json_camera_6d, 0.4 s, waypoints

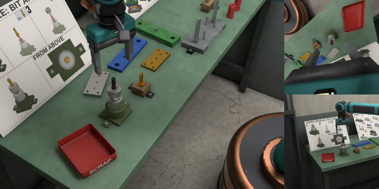R -73 -83 891, 0 71 70, -80 42 -43, 83. Camera 779, 0 -71 -70
{"arm": {"position": [-0.073, -0.083, 0.891], "rotation": [0.601, 0.560, -0.570, -0.799, 0.420, -0.431], "gripper": 0.083}}

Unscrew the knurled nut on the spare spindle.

{"arm": {"position": [-0.085, -0.087, 0.900], "rotation": [0.571, 0.579, -0.583, -0.821, 0.402, -0.404], "gripper": 0.083}}
